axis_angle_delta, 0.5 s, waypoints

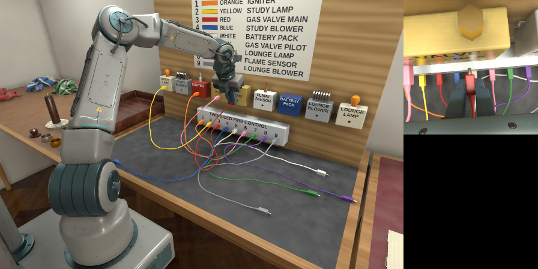R 703 3 194, 40 -1 -91, 0 -100 1, 12. Base. Camera -131 -440 528, 72 52 -46, 57 -82 -3

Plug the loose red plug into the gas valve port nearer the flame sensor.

position: 2.7 -0.1 0.0; rotation: 0.30 -0.95 -0.01 0.1; gripper: 0.0
base: 0.0 0.0 0.0
